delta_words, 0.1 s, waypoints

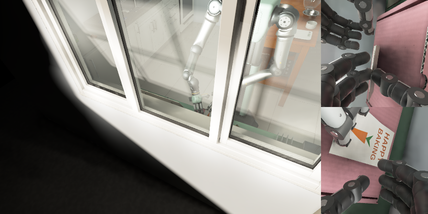R 167 1237 1084, 15 86 -49, -16 -47 -87, 11, tips 0 -16 145, 23 13 146, 0 13 146, -23 14 147. L 254 1249 1099, -74 36 -57, 16 92 36, 0, tips 0 5 142, 23 -15 146, 0 -9 145, -23 -15 146. Base. Camera 1365, -8 72 69, 99 11 0

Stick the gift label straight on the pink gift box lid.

R right 25 down 16 near 56 tipaway 0 open 1t500501499i500500500m500500500r500499499 L away 1t500493497i500501500m500510495r500501500 B500501500
